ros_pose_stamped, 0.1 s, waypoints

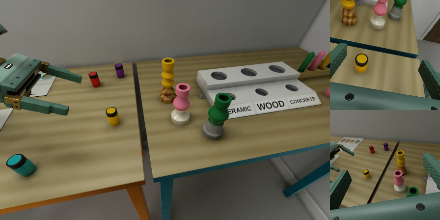R 427 -95 381, 65 69 -31, 74 -67 4, 110. L 464 281 166, 29 -84 -46, -94 -34 3, 110. Base. Head 11 44. Camera 225 15 388, 70 13 -70, 18 -98 0
right_pose: {position: {x: 0.4267, y: -0.0955, z: 0.3811}, orientation: {x: -0.735, y: -0.341, z: -0.543, w: 0.221}}
right_gripper: {position: 0.1100}
left_pose: {position: {x: 0.4640, y: 0.2805, z: 0.1656}, orientation: {x: 0.705, y: -0.485, z: 0.415, w: 0.309}}
left_gripper: {position: 0.1100}
base: {forward: 0.0000, left: 0.0000, turn_left: 0.000}
head: {pan: 0.186, tilt: 0.777}

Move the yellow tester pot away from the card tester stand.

right_pose: {position: {x: 0.4270, y: -0.0951, z: 0.3812}, orientation: {x: -0.735, y: -0.341, z: -0.543, w: 0.221}}
left_pose: {position: {x: 0.4643, y: 0.2808, z: 0.1661}, orientation: {x: 0.706, y: -0.482, z: 0.417, w: 0.308}}
base: {forward: -0.0007, left: 0.0054, turn_left: -0.113}
